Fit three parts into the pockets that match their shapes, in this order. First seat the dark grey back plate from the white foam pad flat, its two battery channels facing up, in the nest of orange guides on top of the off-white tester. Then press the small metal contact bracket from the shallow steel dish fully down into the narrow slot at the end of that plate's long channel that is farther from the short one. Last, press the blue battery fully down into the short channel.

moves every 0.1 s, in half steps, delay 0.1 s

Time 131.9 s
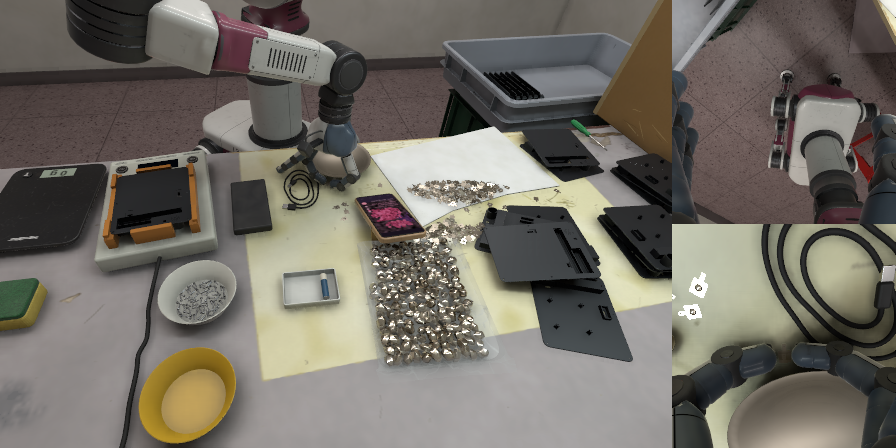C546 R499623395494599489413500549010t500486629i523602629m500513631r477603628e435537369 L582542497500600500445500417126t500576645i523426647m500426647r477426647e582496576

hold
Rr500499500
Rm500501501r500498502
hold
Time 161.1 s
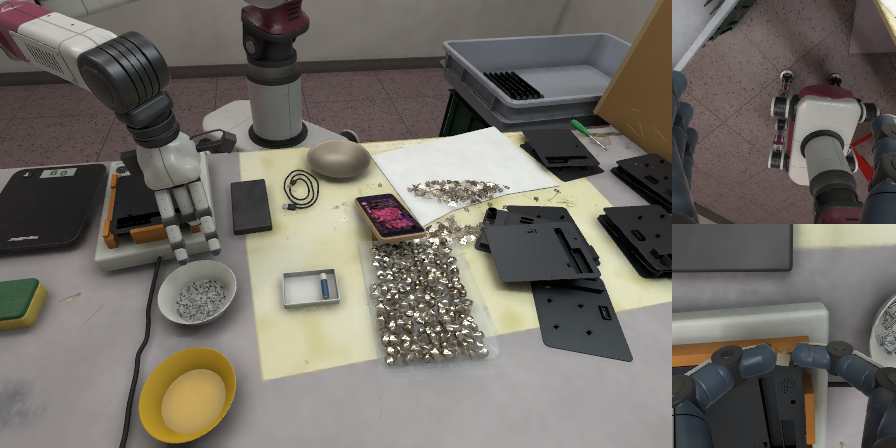C546 R448607356512599504531500405010t500486629i523601631m500513631r477602629e376547401 L582543497500600500445500417126t500576645i523426647m500426647r477426647e582496576

hold
hold
hold
hold
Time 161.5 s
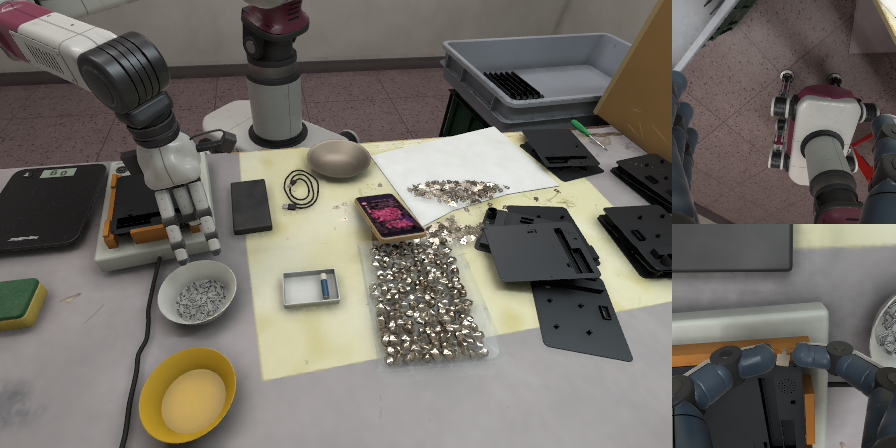C546 R448607356512599504531500405011t500485629i523601631m500513631r477602629e376547401 L582543497500600500445500417126t500576645i523426647m500426647r477426647e582496576

hold
Rt500499501
hold
hold
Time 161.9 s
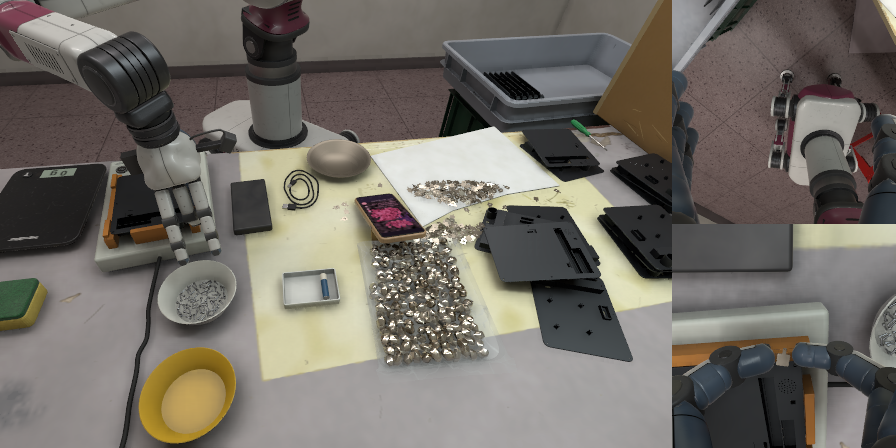C546 R448607356512599504531500405011t500484629i523601631m500513631r477602629e376547401 L582543497500600500445500417126t500576645i523426647m500426647r477426647e582496576

hold
hold
hold
Rt500500501
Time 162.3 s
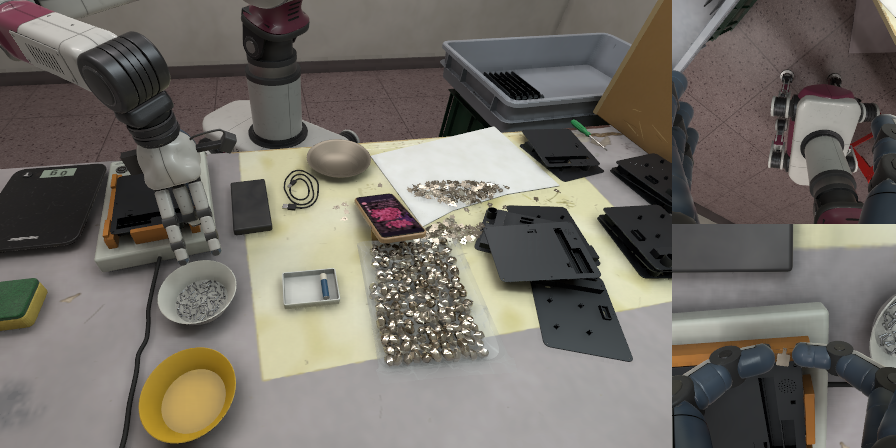C546 R448607356512599504531500405011t500485629i523601631m500513631r477602629e376547401 L582543497500600500445500417126t500576645i523426647m500426647r477426647e582496576

hold
Rm500501500
Rm500500501
Rm500500501
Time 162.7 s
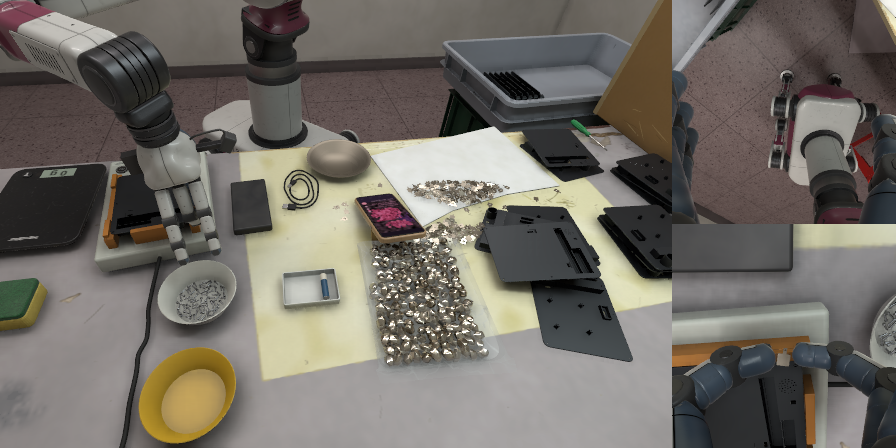C546 R448607356512599504531500405011t500485629i523601631m500514631r477602629e376547401 L582543497500600500445500417126t500576645i523426647m500426647r477426647e582496576

Rm500499500
Rt500500501
hold
hold
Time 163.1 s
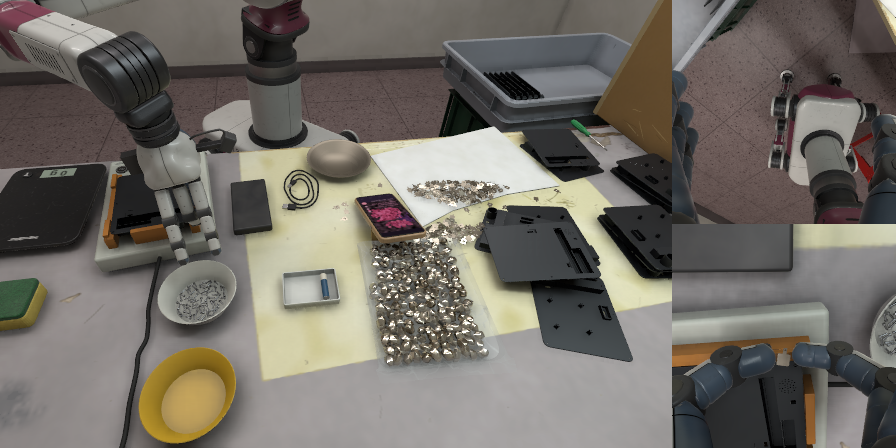C546 R448607356512599504531500405011t500485629i523601631m500513631r477602629e376547401 L582543497500600500445500417126t500576645i523426647m500426647r477426647e582496576

R500500498
R500496498
R498494496503504490500
R496496498505510478500
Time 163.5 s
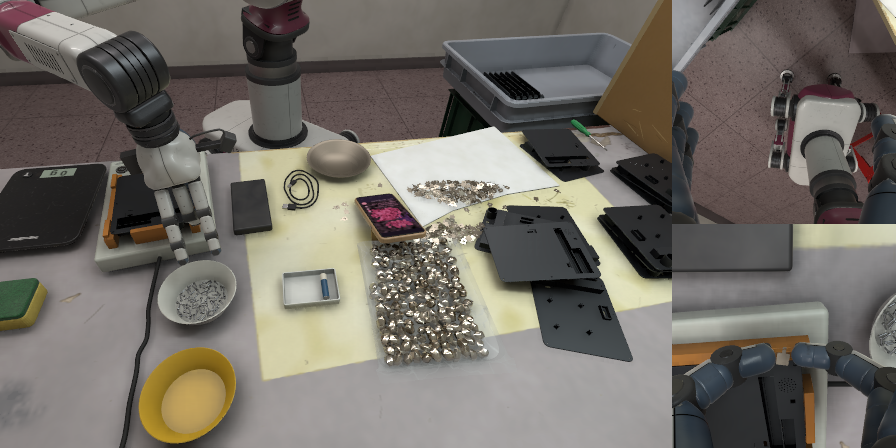C546 R448607356513599504531500405010t500485630i523601631m500513631r477602629e376548402 L582543497500600500445500417126t500576645i523426647m500426647r477426647e582496576

R492498499508514470500t500500499
R492498499508516466500
R492498499508518466500
R492498499508518466500
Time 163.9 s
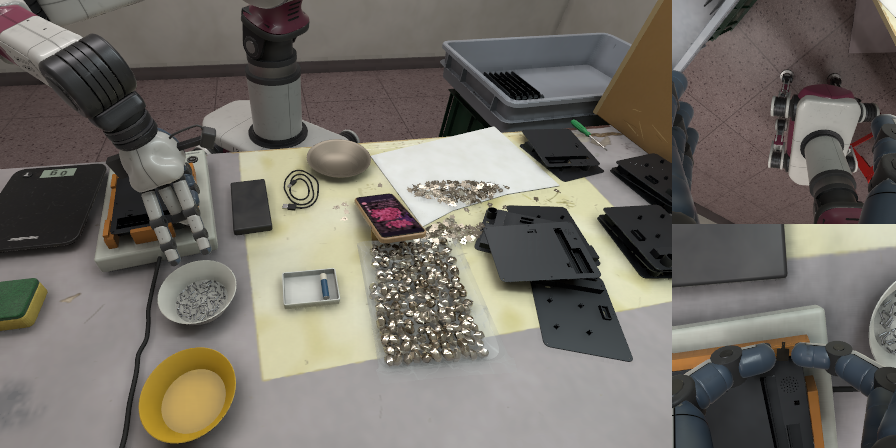C546 R447606356534594507521500402010t500485629i523601631m500513631r477602629e371553410 L582542497500600500445500417126t500576645i523426647m500426647r477426647e582496576

R492500499506514466500
R494502500506508464500
R496502500506504462500
R496502500506502462500
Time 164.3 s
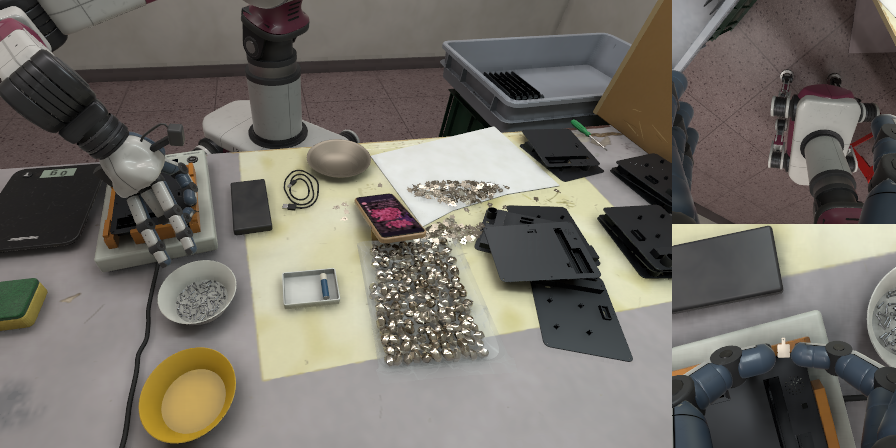C546 R446606356556582508513500401010t500485629i523601631m500513631r477602629e368561418 L582542497500600500445500417126t500576645i523426647m500426647r477426647e582496576

R496504500504500462500
R498504500504500462500
R498504500504500462500
R498504500504500464500
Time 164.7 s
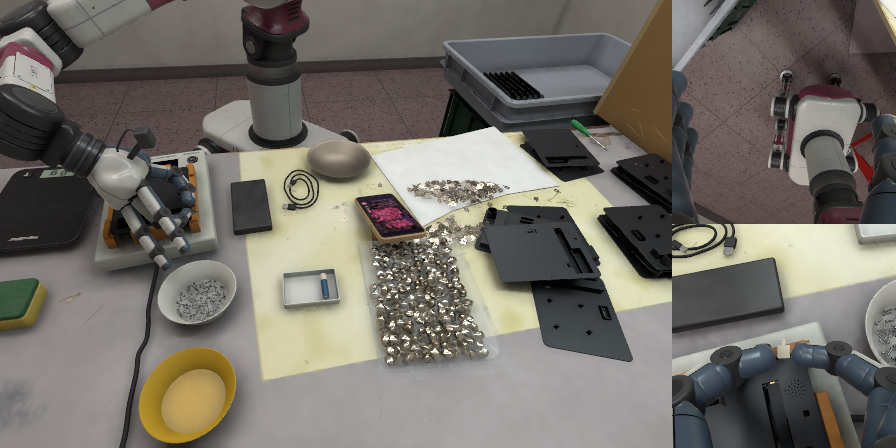C546 R446606356578561510513500401010t500485629i523601631m500513631r477602629e369570423 L582542497500600500445500417126t500576645i523426647m500426647r477426647e582496576

R498502500503500476500
hold
hold
hold
